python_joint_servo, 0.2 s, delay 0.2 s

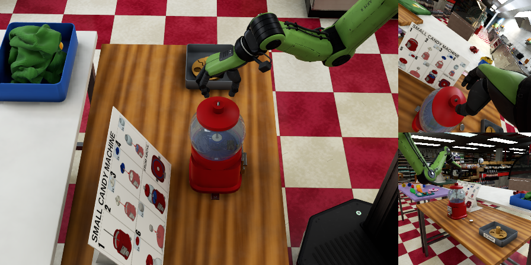R joints 14 18 116 -97 29, 516 -280 354, 0 0 -100, 88 -48 0, 48, tips 15 15 124, 24 78 125, 6 78 126, -10 40 66. Torso joints 897. Base. Camera 991 616 1406, -27 -58 -77, -91 41 1
arm.servo_j([0.249, 0.307, 2.018, -1.693, 0.509])
arm.gripper.move(0.048)
arm.move_thumb(0.015, 0.015, 0.124)
arm.move_index(0.024, 0.078, 0.125)
arm.move_middle(0.006, 0.078, 0.126)
arm.move_ring(-0.010, 0.040, 0.066)
torso.move(0.897)
base.move(0.000, 0.000, 0.000)

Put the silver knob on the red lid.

arm.servo_j([0.260, 0.309, 2.023, -1.712, 0.506])
arm.gripper.move(0.050)
arm.move_thumb(0.015, 0.012, 0.125)
arm.move_index(0.023, 0.083, 0.126)
arm.move_middle(0.006, 0.072, 0.123)
arm.move_ring(-0.010, 0.041, 0.066)
